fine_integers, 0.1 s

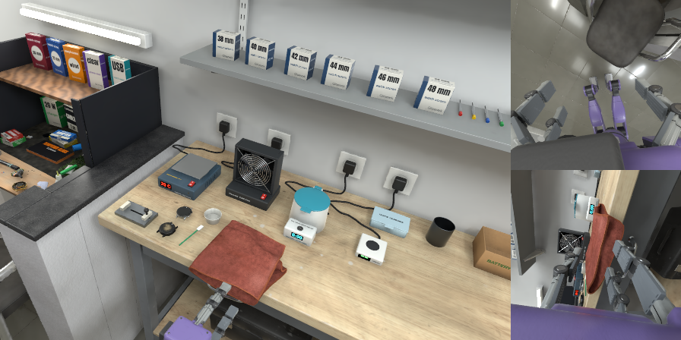R -14 -956 899, 69 -71 -10, -7 7 -99, 51. L 488 -7 974, 0 0 -100, 0 -100 0, 128. Camera -479 -805 1621, 75 -32 -58, -33 -94 9
-1383,-95619,89861,-7612,18733,-16871,5106,48847,-702,97401,31381,22,50,12799

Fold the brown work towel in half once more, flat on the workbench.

-1205,-95289,89588,-7490,18421,-17127,5107,48853,-694,97400,31381,22,50,12800
